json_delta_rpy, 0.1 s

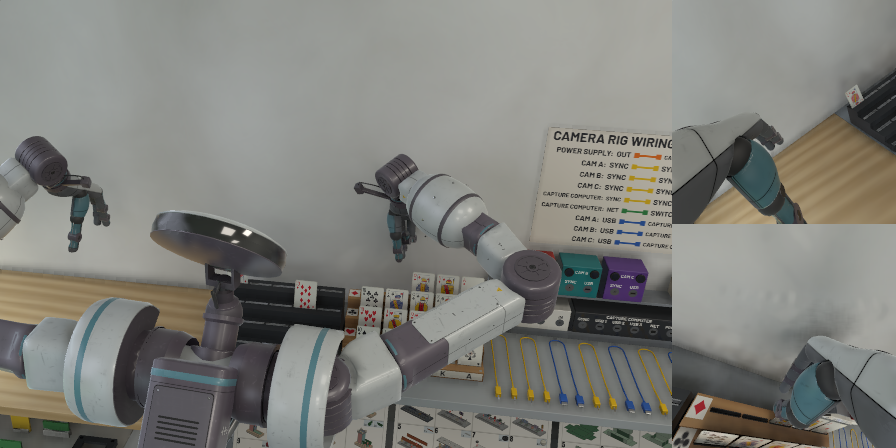R 764 -277 209, -22 -8 -97, 96 -19 -21, 4, tips 21 41 153, 24 75 155, 9 54 92. L 490 450 305, 0 0 -100, -100 0 0, 119, tips 21 14 152, 30 -130 154, 6 -130 154. Camera -953 -417 1117, 88 16 -44, 20 -98 4

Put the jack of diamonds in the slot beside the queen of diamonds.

{"right": {"position": {"x": -1.7, "y": 22.4, "z": 4.5}, "rotation": {"roll": 0.4, "pitch": -0.3, "yaw": -0.1}}, "left": {"position": {"x": -0.1, "y": 0.0, "z": 0.0}}}
